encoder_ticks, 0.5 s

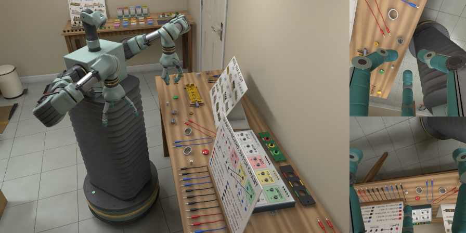R joints 105 54 -71 121 -122 143 107, 371 -259 313, 0 0 -100, 0 100 0, 142, tips 0 -82 147, 71 41 147, -71 41 147. L joints 116 23 -89 97 -106 121 -55, 446 66 342, 0 0 -100, 0 -100 0, 37, tips 0 27 147, 23 -13 146, -23 -13 146. Torso joints 349. Base. Camera 1134 -979 1016, -44 68 -58, 86 52 -4
3238,2659,1236,3430,663,3675,3271,142,0,-82,147,71,41,147,-71,41,147,3372,2305,1038,3154,844,3425,1425,37,0,27,147,23,-13,146,-23,-13,146,349,0,0,2048

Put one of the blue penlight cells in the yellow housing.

3237,2661,1233,3425,661,3673,3264,142,0,-82,147,71,41,147,-71,41,147,3371,2300,1036,3147,843,3425,1421,37,0,26,146,23,-14,146,-23,-14,146,349,-48,129,1894
